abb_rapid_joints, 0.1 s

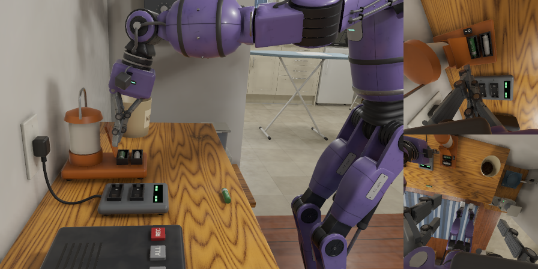R joints 114 42 -63 77 -79 107 -117, 576 8 477, 0 0 -100, 0 -100 0, 128. L joints 71 46 -48 57 63 -72 -68, 740 288 119, 26 0 -97, -97 -3 -26, 0. Torso joints 516. Camera 643 1056 386, -12 -94 -32, -99 11 5
T_ROB_R: MoveAbsJ [113.6,41.5,-63.4,76.9,-79.2,106.7,-116.8], vmax, fine, tool0;
T_ROB_R: g_MoveTo 127.9;
T_ROB_L: MoveAbsJ [70.5,46.5,-47.7,56.6,63.1,-72.1,-67.6], vmax, fine, tool0;
T_ROB_L: g_MoveTo 0.0;
Set_torso [516.2];

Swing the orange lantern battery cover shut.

T_ROB_R: MoveAbsJ [113.7,41.5,-63.4,76.9,-79.2,106.8,-116.9], vmax, fine, tool0;
T_ROB_L: MoveAbsJ [69.3,47.0,-46.9,56.9,60.2,-65.4,-67.3], vmax, fine, tool0;
